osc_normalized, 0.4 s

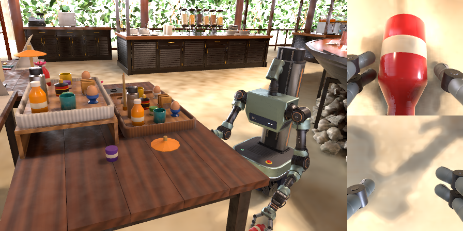R 564 -247 236, 2 -1 -100, 69 -73 2, 72, tips 0 -45 145, 12 44 147, -12 44 147. L 545 334 33, 71 -6 -71, -8 -100 0, 69, tips 0 44 146, 12 -43 146, -12 -43 147. Base. Camera 1755 925 1259, -60 -71 -37, -77 63 3

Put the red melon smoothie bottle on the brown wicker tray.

[0.000, 0.000, 0.000, 0.000, 0.000, 0.000, -0.14, 0.000, 0.000, 0.000, 0.000, 0.000, 0.000, 0.000, 0.000, 0.000, 0.009, 0.000, -0.003, -0.012, -0.001, -0.006, -0.10, 0.000, 0.000, 0.000, 0.000, 0.000, 0.000, 0.000, 0.000, 0.000, 0.000, 0.000, 0.000]
